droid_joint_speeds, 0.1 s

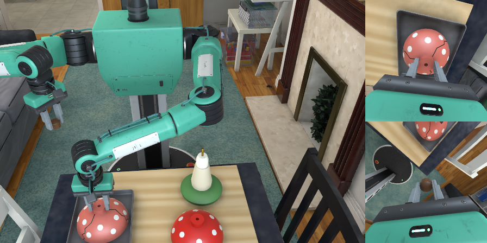R joints 103 59 -81 124 -73 102 -165, 445 -258 294, -1 0 -100, 80 -60 -1, 31. L joints 88 -3 -98 67 91 -82 71, 613 -133 91, 0 0 -100, 1 -100 0, 39. Torso joints 544. Base. Camera 1269 92 908, -79 4 -61, 6 100 -1

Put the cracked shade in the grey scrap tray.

[-0.01, 0.00, 0.00, 0.00, -0.01, -0.01, 0.00, 1.00, 0.03, -0.01, -0.07, 0.00, 0.05, 0.05, 0.00, 0.40, 0.003, 0.000, 0.000, 0.00]
